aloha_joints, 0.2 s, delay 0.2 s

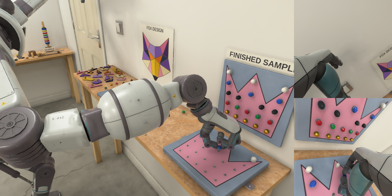R joints 44 69 -5 85 46 -68 39, 695 -768 871, -1 0 -100, 78 -63 -1, 0, tips 25 44 133, 27 73 136, 9 55 78. L joints 149 46 -72 133 73 -102 80, 561 94 1345, 36 3 -93, -93 1 -36, 119, tips 22 14 152, 30 -130 154, 6 -130 154. Torso joints 409. Base. Camera 249 -1147 1346, 39 80 -46, 89 -45 -3
[2.593, 0.810, -1.255, 2.319, 1.274, -1.777, 1.402, 1.00, 0.022, 0.014, 0.152, 0.030, -0.130, 0.154, 0.006, -0.130, 0.154, 0.764, 1.201, -0.092, 1.483, 0.804, -1.194, 0.680, 0.00, 0.025, 0.044, 0.133, 0.027, 0.073, 0.136, 0.009, 0.055, 0.078, 0.409, 0.000, 0.000, 0.000]

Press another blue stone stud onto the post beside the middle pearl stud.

[2.593, 0.810, -1.256, 2.319, 1.274, -1.778, 1.402, 1.00, 0.022, 0.014, 0.152, 0.030, -0.130, 0.154, 0.006, -0.130, 0.154, 0.762, 1.200, -0.092, 1.486, 0.798, -1.192, 0.685, 0.00, 0.025, 0.048, 0.131, 0.028, 0.068, 0.133, 0.009, 0.056, 0.078, 0.409, 0.000, 0.000, 0.000]
